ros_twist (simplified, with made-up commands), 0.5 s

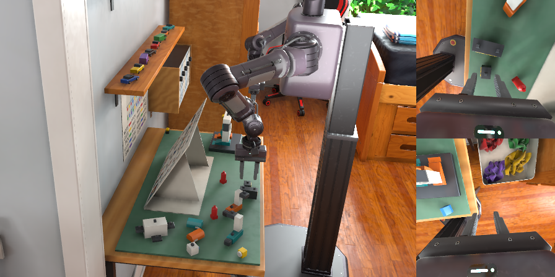R 258 -325 139, 0 0 -100, 6 -100 0, 36. L 208 180 57, 0 0 -100, 99 15 0, 40. Base. Camera 95 1689 954, 16 -88 -45, -98 -20 4

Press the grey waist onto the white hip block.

right_twist: {linear: {x: 0.000, y: 0.000, z: 0.000}, angular: {x: 0.00, y: 0.00, z: 0.00}}
right_gripper: {position: 0.036}
left_twist: {linear: {x: 0.000, y: 0.003, z: -0.048}, angular: {x: 0.00, y: 0.00, z: 0.00}}
left_gripper: {position: 0.040}
cmd_vel: {linear: {x: 0.000, y: 0.000}, angular: {z: 0.000}}
